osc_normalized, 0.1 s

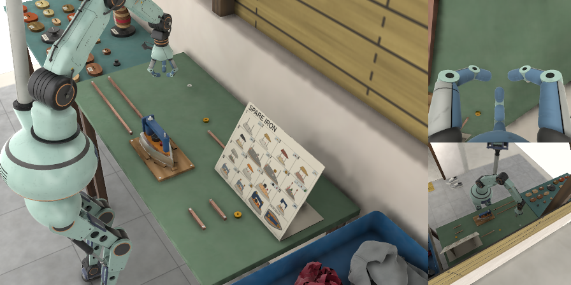R 485 237 88, -1 0 -100, 100 1 -1, 32, tips 0 -24 132, 21 12 133, -21 12 133. Base. Camera -293 -1497 1246, 40 67 -63, 86 -51 0

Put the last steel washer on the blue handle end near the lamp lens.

[0.132, -0.017, -0.052, 0.000, 0.000, 0.000, 0.55, 0.000, 0.000, 0.000, 0.000, 0.000, 0.000, 0.000, 0.000, 0.000, 0.000, 0.000, 0.000]
